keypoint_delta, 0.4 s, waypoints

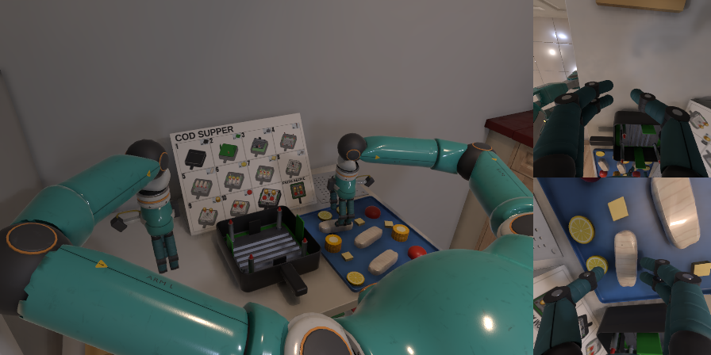R 210 653 877, -3 99 14, 20 14 -97, 50, tips 0 -34 145, 12 33 147, -12 33 147. L -208 548 578, 1 100 0, -40 0 92, 24, tips 0 20 145, 12 -20 147, -12 -20 146. Base. Camera 712, 0 52 86, 100 0 0

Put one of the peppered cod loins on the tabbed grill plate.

R501534497499500495498499504t500500500i500500499m500500499 L500500500502500496498500504t500500500i500500500m500501500 B500500500
